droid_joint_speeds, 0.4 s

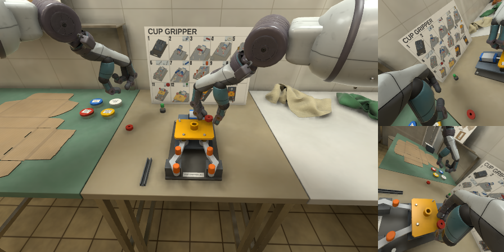R joints 145 46 -103 112 92 -51 16, 719 -49 94, 1 -1 -100, 62 79 -1, 32, tips 21 32 153, 34 84 154, 9 84 154. L joints -25 126 64 99 98 -49 14, 823 247 125, 0 0 -100, -87 50 0, 8, tips 24 -38 133, 26 -78 136, 8 -54 93. Torso joints 278. Base. Camera 265 2 392, 80 2 -60, 2 -100 0

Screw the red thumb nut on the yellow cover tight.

[-0.40, -0.10, 0.48, -0.44, 0.93, -0.49, -1.95, 0.73, 0.000, 0.000, 0.000, 0.000, 0.000, 0.000, 0.000, 0.000, 0.000, 0.01, 0.00, 0.00, 0.00, 0.00, -0.01, 0.00, 0.94, 0.000, 0.000, 0.000, 0.000, 0.000, 0.000, 0.000, 0.000, 0.000, -0.005, 0.000, 0.000, 0.000]
